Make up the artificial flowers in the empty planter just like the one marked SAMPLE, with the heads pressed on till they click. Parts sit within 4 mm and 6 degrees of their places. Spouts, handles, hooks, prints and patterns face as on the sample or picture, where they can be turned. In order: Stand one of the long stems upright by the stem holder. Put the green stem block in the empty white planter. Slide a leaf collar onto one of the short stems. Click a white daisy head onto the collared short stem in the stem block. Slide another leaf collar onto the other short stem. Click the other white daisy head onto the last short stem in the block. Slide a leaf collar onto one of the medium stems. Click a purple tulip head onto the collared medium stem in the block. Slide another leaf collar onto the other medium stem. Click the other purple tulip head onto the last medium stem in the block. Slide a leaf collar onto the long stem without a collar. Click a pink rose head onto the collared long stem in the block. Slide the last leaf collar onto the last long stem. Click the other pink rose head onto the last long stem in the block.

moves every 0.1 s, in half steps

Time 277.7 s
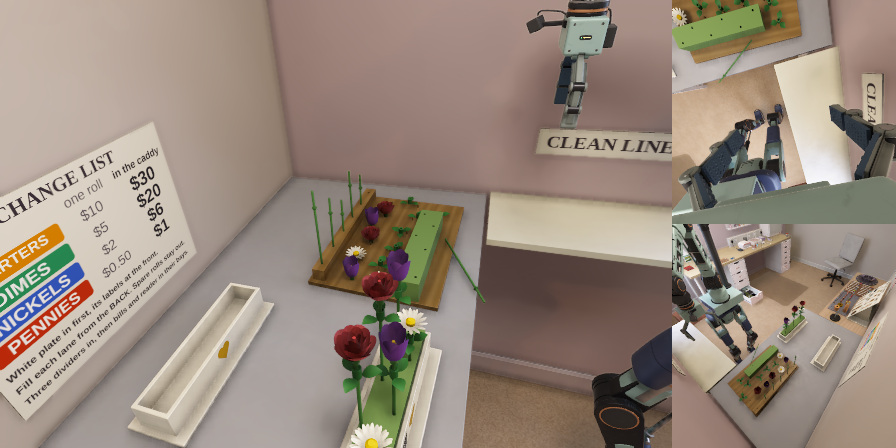C533 R611576452500600500533500594138e647469381

hold
R497494497503496500500
R493484496504492501460
R482488487507484501460
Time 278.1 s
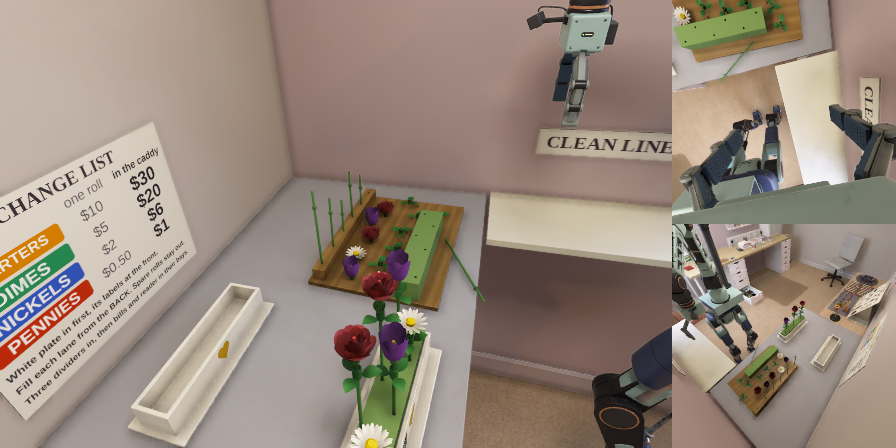C533 R610574451500600502529498596134e648469380

R468502476513476502460
R458516468516472502460
R461524469517470500460
R465528473518468499460
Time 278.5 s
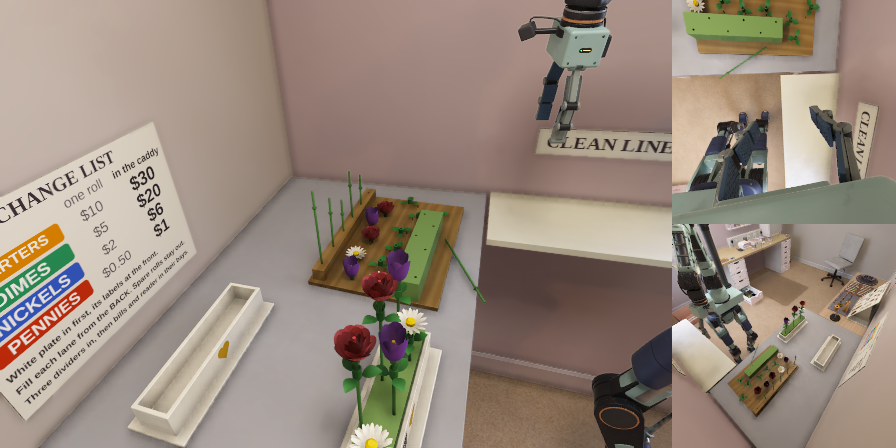C533 R601578445498599514508487599080e650468374

R468530476517468497460
R469530477517470497460
R471530479517470497463
R471528479518468496500
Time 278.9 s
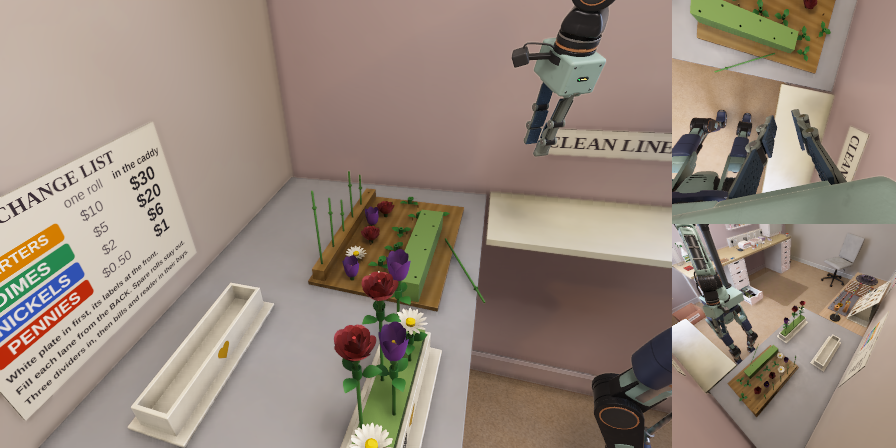C533 R594584440496596526484474595023e650468372

R472530480520468495500
R473530481518470493500
R476530481518470493500
R476528481518472493500
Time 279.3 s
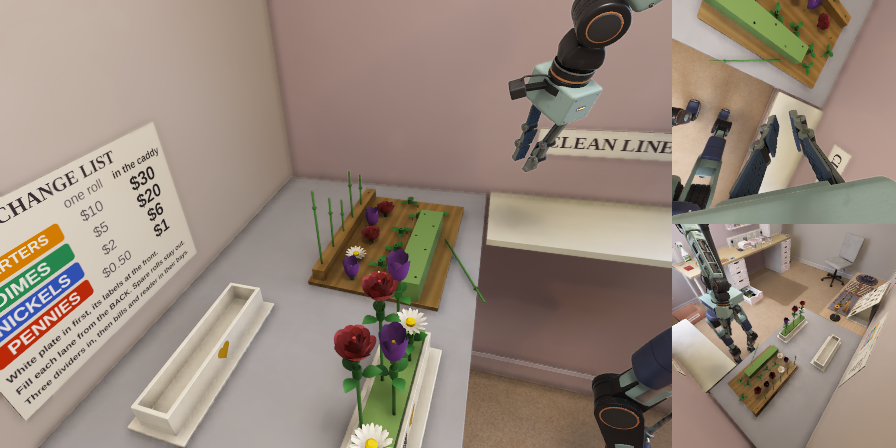C533 R589591436494592538461462584021e648468372

R476528481518470490500
R475528483520470489500
R475530483520472489500
R476530481520472489500
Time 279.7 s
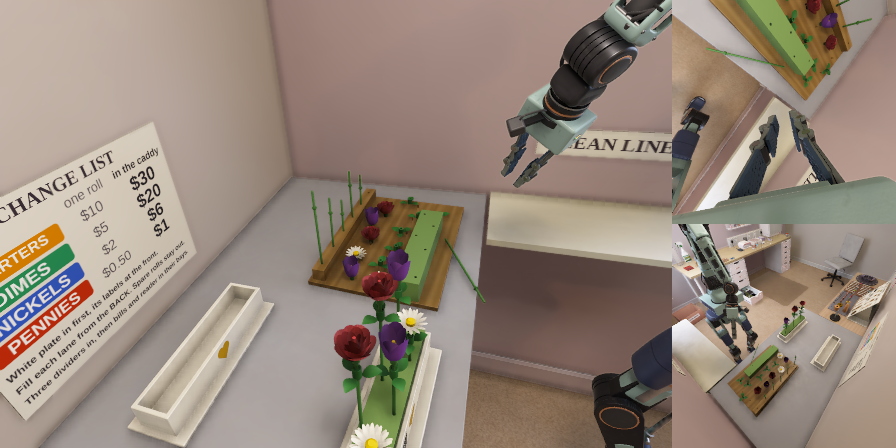C533 R583597432492586550441456567022e641469373

R478530483520472486500
R476530484521474485500
R478530486520474486500
R476530484521474485500
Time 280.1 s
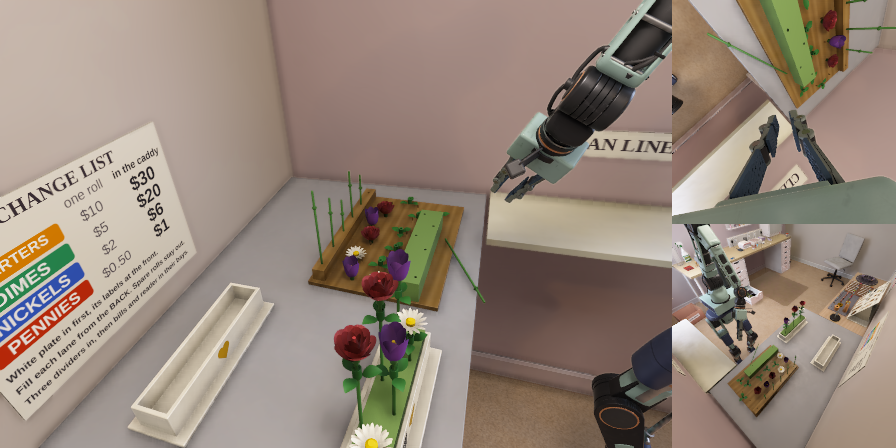C533 R578604429490579560424455547021e630472374

R478530483521476485500
R476532481520476483500
R478534483521476482500
R478536483521476482500
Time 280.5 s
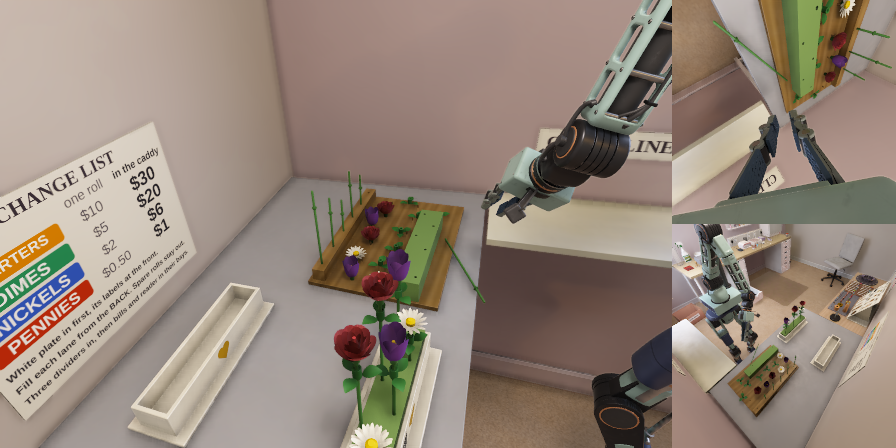C533 R573611425488570570411460525021e615479374

R478536483520478480500
R478538483520478480500
R479542481521480479500
R480544483521480479500
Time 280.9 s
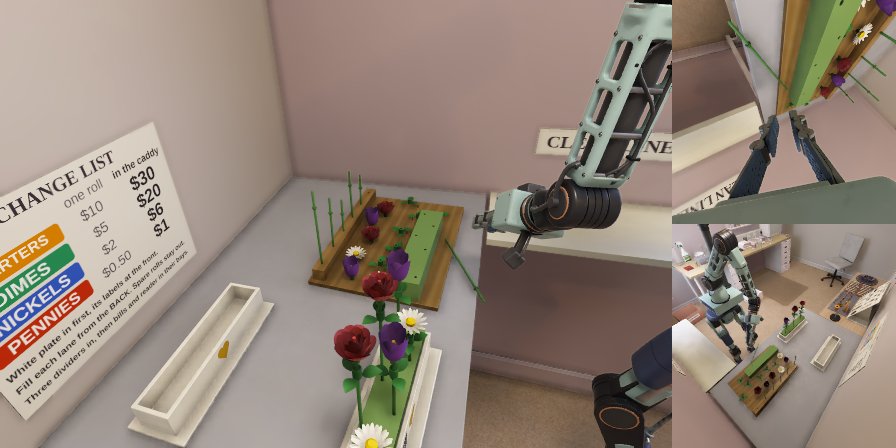C533 R568620421487560579404473504021e599490371

R480544483523482478500
R480548486523482478500
R480552486520484478500
R485552487519486479500
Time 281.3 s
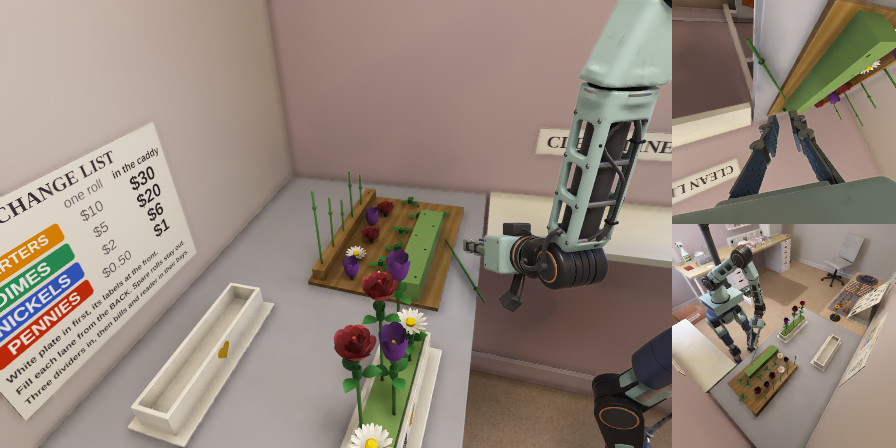C533 R564631419486550586401491489021e585506364

R490546490514488483500
R494538494510490487500
R499528499507494493500
R500516500
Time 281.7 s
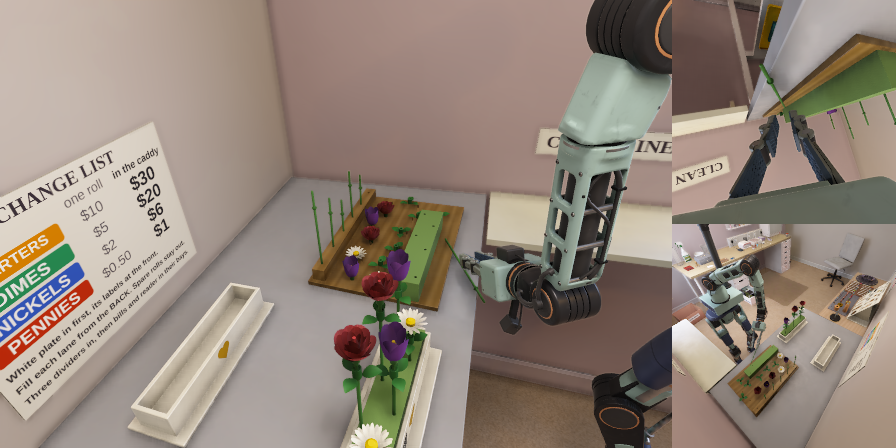C533 R563638418485544588401500483021e578519360

hold
hold
hold
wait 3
R501510501
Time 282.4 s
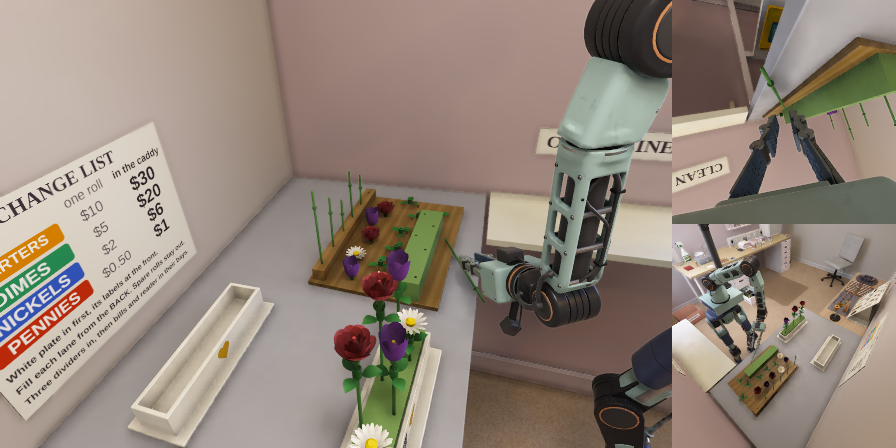C533 R563638418485544588401500483021e577519360

R501520504500502497500
R501528504e489524508
R500530503e489528508
R501532501
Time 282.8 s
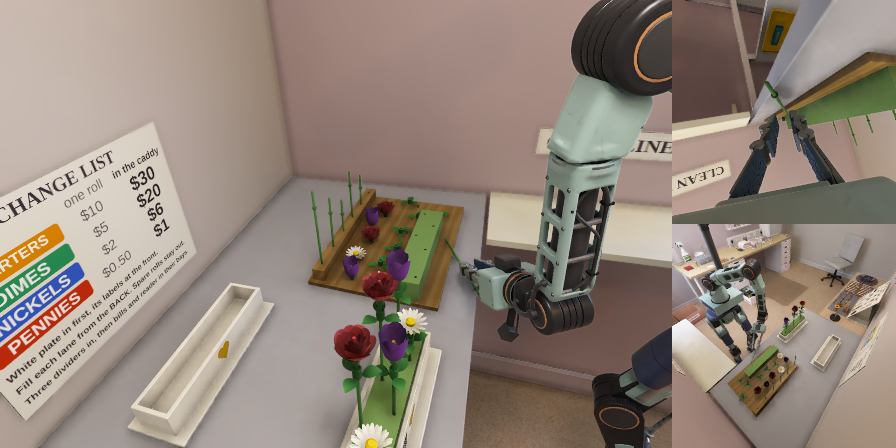C533 R563644418486545588401501484022e575525361

R500530500
R500522500
R500516500499500499500
R500508500
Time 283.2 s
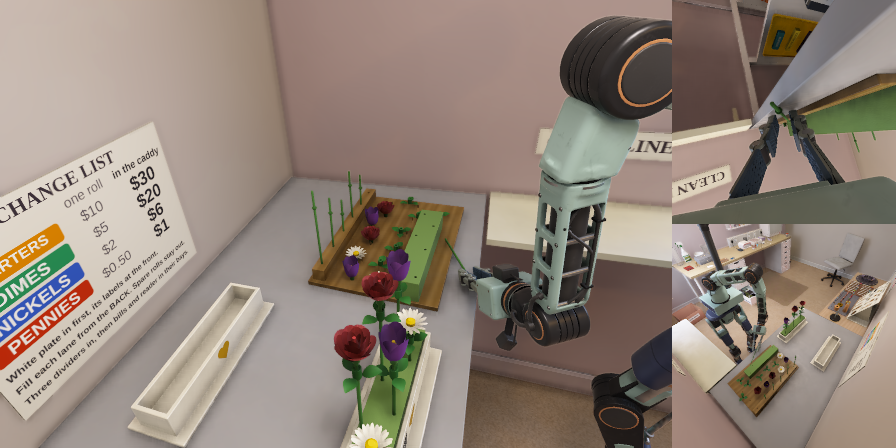C533 R563649418486545588401501484021e573530361

hold
R500500500500500500478
R500500500
hold
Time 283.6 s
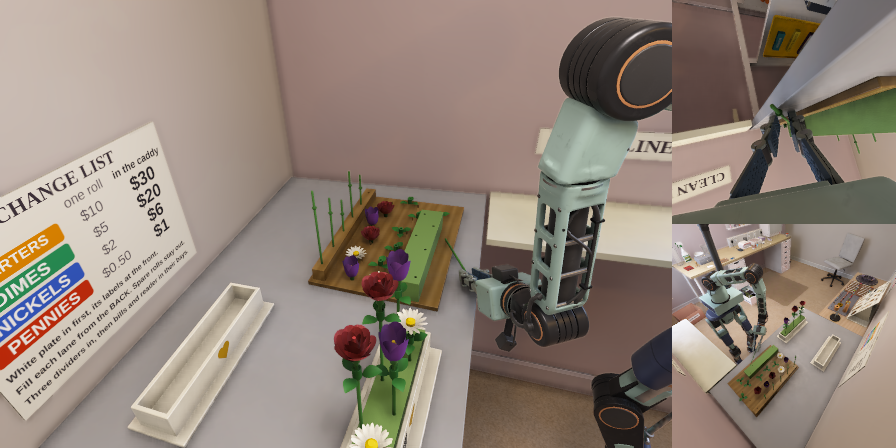C533 R563649418486545588401502484013e573530361

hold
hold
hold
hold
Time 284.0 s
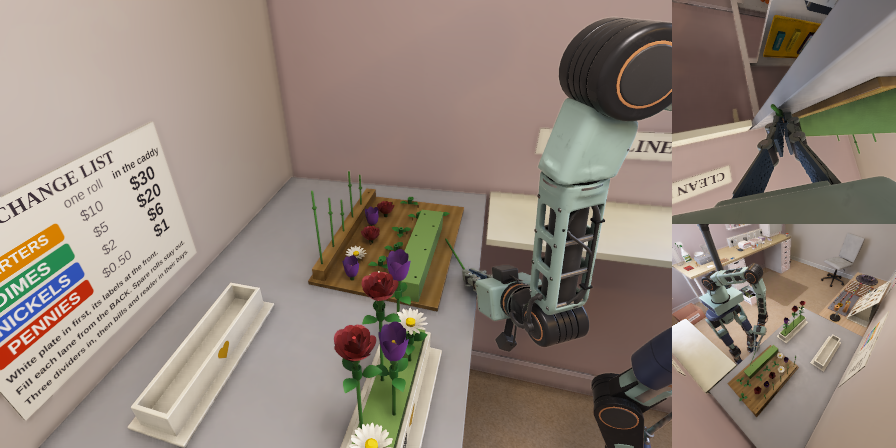C533 R564649418486545588401502484003e573530361

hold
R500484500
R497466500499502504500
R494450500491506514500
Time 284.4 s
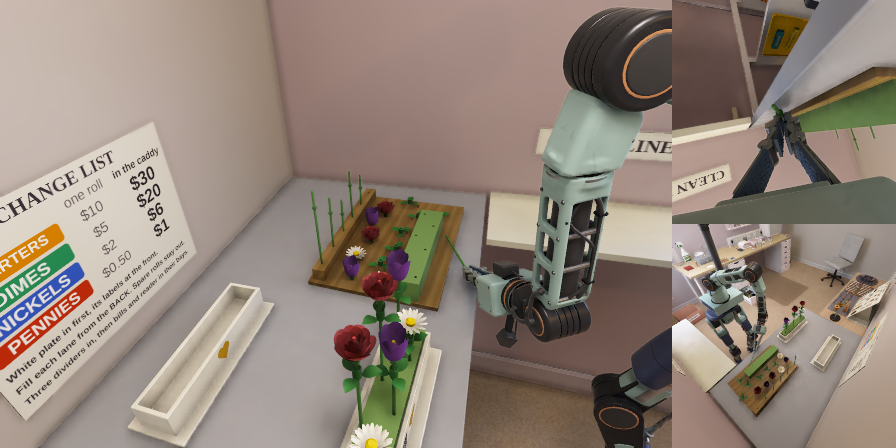C533 R563646418486545588401500484003e575526361

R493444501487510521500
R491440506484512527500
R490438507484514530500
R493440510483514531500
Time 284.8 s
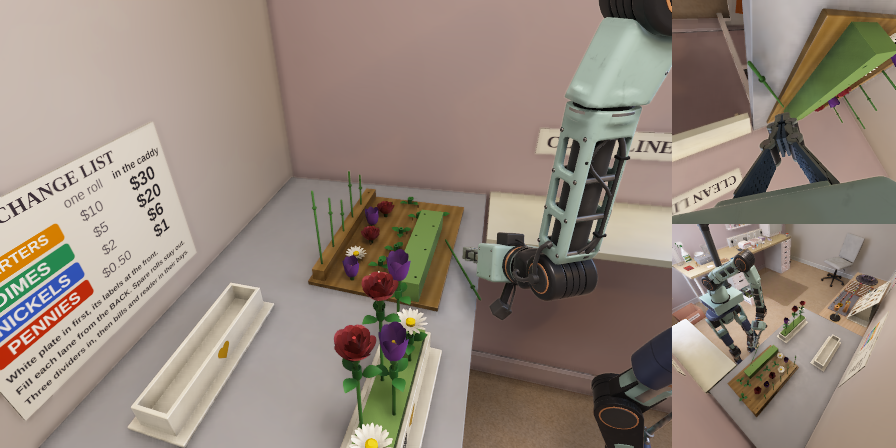C533 R561633419484552584402480494000e583509365

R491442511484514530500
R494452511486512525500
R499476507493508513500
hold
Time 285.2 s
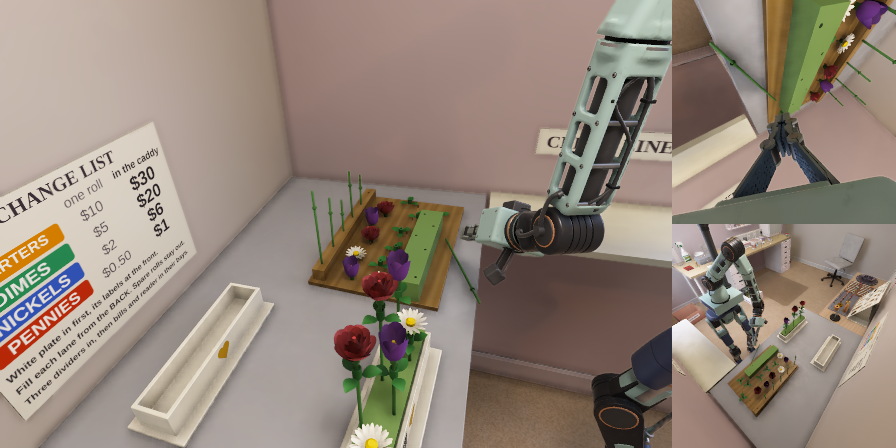C533 R561623421482557580407463505000e592498369

hold
hold
R503496500501498496522
R503496500506496492500
